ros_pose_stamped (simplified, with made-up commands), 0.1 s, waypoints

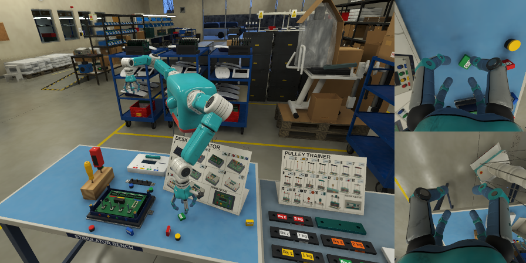R 362 -361 323, -1 0 -100, -13 99 0, 61, tips 0 -37 123, 37 0 123, 0 37 123, -37 0 123. L 233 659 54, 0 0 -100, 4 100 0, 50, tips 0 32 123, 32 0 123, 0 -32 123, -32 0 123. Base. Camera 383 1369 800, -26 -85 -45, -95 31 -2
right_pose: {position: {x: 0.3620, y: -0.3611, z: 0.3232}, orientation: {x: 0.066, y: -0.998, z: -0.001, w: 0.007}}
right_gripper: {position: 0.0607}
right_thumb: {thumb_x: 0.0000, thumb_y: -0.0372, thumb_z: 0.1228}
right_index: {index_x: 0.0375, index_y: 0.0000, index_z: 0.1231}
right_middle: {middle_x: 0.0000, middle_y: 0.0369, middle_z: 0.1234}
right_ring: {ring_x: -0.0369, ring_y: 0.0000, ring_z: 0.1232}
left_pose: {position: {x: 0.2327, y: 0.6586, z: 0.0536}, orientation: {x: 0.022, y: 1.000, z: -0.001, w: 0.000}}
left_gripper: {position: 0.0498}
left_thumb: {thumb_x: 0.0000, thumb_y: 0.0317, thumb_z: 0.1234}
left_index: {index_x: 0.0318, index_y: 0.0000, index_z: 0.1232}
left_middle: {middle_x: 0.0000, middle_y: -0.0315, middle_z: 0.1229}
left_ring: {ring_x: -0.0315, ring_y: 0.0000, ring_z: 0.1233}
base: {forward: 0.0000, left: 0.0000, turn_left: 0.000}

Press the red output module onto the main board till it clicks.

right_pose: {position: {x: 0.3624, y: -0.3610, z: 0.3231}, orientation: {x: 0.060, y: -0.998, z: -0.002, w: 0.007}}
right_gripper: {position: 0.0606}
right_thumb: {thumb_x: 0.0000, thumb_y: -0.0374, thumb_z: 0.1228}
right_index: {index_x: 0.0380, index_y: 0.0000, index_z: 0.1235}
right_middle: {middle_x: 0.0000, middle_y: 0.0366, middle_z: 0.1234}
right_ring: {ring_x: -0.0379, ring_y: 0.0000, ring_z: 0.1231}
left_pose: {position: {x: 0.2329, y: 0.6586, z: 0.0537}, orientation: {x: 0.020, y: 1.000, z: -0.002, w: 0.002}}
left_gripper: {position: 0.0500}
left_thumb: {thumb_x: 0.0000, thumb_y: 0.0318, thumb_z: 0.1234}
left_index: {index_x: 0.0321, index_y: 0.0000, index_z: 0.1232}
left_middle: {middle_x: 0.0000, middle_y: -0.0317, middle_z: 0.1229}
left_ring: {ring_x: -0.0323, ring_y: 0.0000, ring_z: 0.1229}
base: {forward: 0.0003, left: 0.0000, turn_left: 0.000}
